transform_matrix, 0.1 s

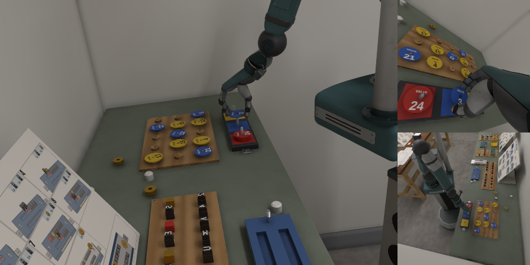R 387 276 64, 0 0 -100, 79 62 0, 43, tips 15 16 124, 21 74 126, 4 74 125. Base. Camera -567 743 508, 85 -30 -42, -38 -92 -11
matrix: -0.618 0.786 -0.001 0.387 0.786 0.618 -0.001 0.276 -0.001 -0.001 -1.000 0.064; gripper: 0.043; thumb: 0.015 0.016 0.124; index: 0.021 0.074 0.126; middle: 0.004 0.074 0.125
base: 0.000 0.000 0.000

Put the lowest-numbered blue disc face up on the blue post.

matrix: -0.611 0.792 -0.001 0.390 0.792 0.611 -0.001 0.275 -0.001 -0.001 -1.000 0.065; gripper: 0.028; thumb: 0.016 0.027 0.123; index: 0.020 0.066 0.124; middle: 0.004 0.071 0.124
